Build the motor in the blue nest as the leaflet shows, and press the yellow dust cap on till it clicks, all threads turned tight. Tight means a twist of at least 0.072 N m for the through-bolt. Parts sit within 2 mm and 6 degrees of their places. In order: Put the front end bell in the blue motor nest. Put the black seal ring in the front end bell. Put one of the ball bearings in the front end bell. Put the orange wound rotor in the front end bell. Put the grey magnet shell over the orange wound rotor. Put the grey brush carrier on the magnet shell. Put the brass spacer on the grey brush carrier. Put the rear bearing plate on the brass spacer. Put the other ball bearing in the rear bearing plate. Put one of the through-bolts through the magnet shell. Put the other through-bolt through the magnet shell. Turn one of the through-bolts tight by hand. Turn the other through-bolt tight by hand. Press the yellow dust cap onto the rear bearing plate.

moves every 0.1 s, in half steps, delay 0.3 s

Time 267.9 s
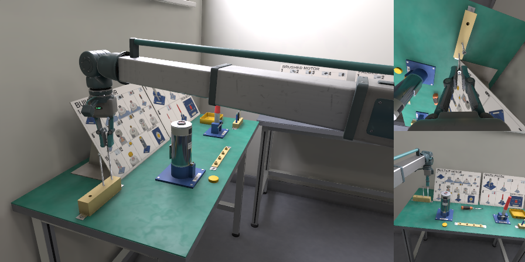C520 R435578445503600498400503504008e456522434

R503384503
R515386511500502500500
R534392520500504500500
R563410535500510500500
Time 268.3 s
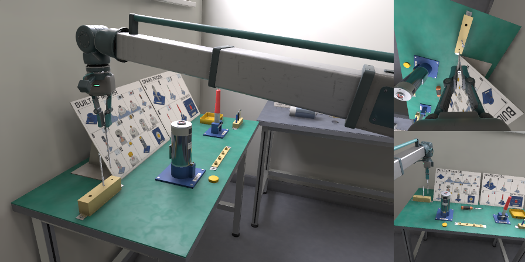C520 R435559446503600498400503504008e455503435

R588430552500514500500
R607452561502518501500
R616466567502520501500
R621474568502520501500
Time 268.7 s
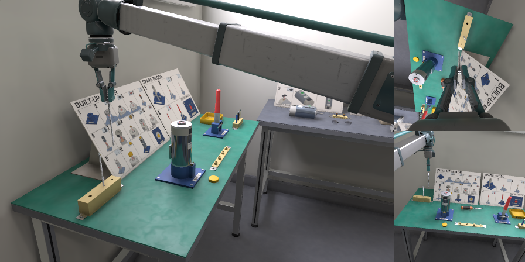C520 R441542449502600498400503507008e463489439

R621478570500520500500
R622476572500518500500
R622478572502518499500
R619480570502520501500
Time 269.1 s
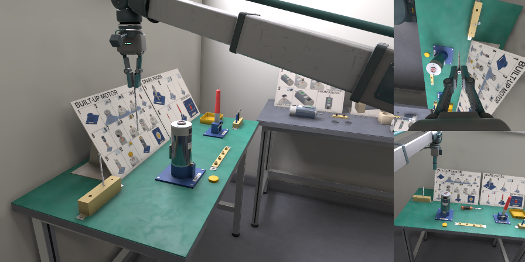C520 R458536459501600499401501517008e477485446

R614484566502520501500
R595490554501516502500
R570498540500510500500
R539504523
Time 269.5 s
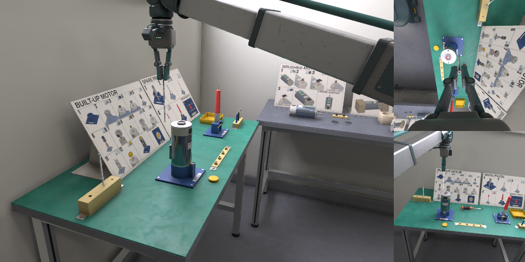C520 R478532471501600499404501527008e496482456

R519504511
hold
hold
hold
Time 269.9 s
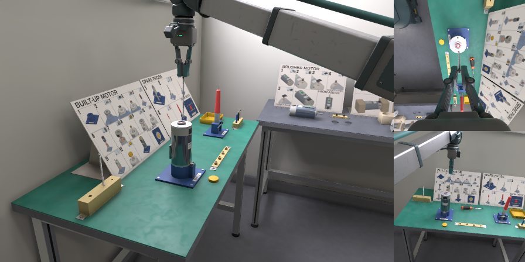C520 R491532478500600499406500534008e508481462

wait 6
R499508498500502500500
R499514498502502501500
R499518498
R499516498
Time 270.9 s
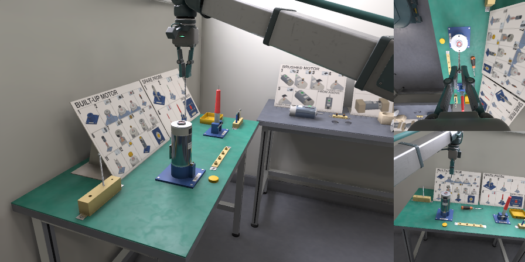C520 R492532479500600499406500534008e509482462

R499514498
R500514500
R500516500
R500516500
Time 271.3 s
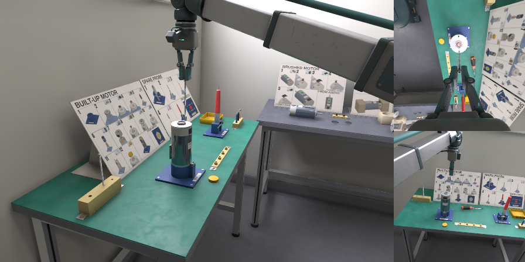C520 R492534479500600501406499535008e509484461

R500512500
hold
hold
hold
